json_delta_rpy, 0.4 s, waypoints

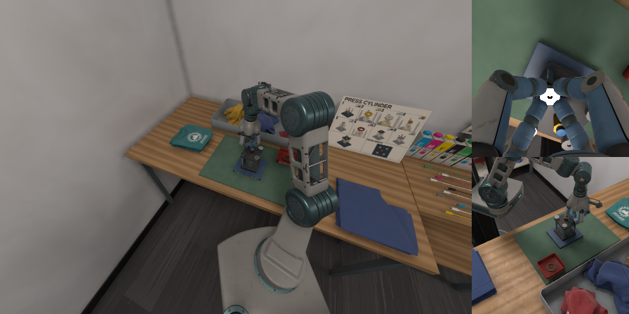R 582 -20 151, 0 0 -100, -78 -63 0, 18, tips 0 -19 156, 18 0 157, 0 18 157, -19 0 157. Base. Camera 16 149 734, 64 -12 -76, -18 -98 0

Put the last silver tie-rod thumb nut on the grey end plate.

{"arm": {"position": {"x": 0.4, "y": 0.5, "z": 0.5}, "rotation": {"roll": 0.0, "pitch": 0.1, "yaw": 0.1}, "grip": 0.14, "thumb": {"thumb_x": 0.0, "thumb_y": -3.4, "thumb_z": 0.2}, "index": {"index_x": 3.5, "index_y": 0.0, "index_z": 0.2}, "middle": {"middle_x": 0.0, "middle_y": 3.5, "middle_z": 0.2}, "ring": {"ring_x": -3.4, "ring_y": 0.0, "ring_z": 0.2}}}
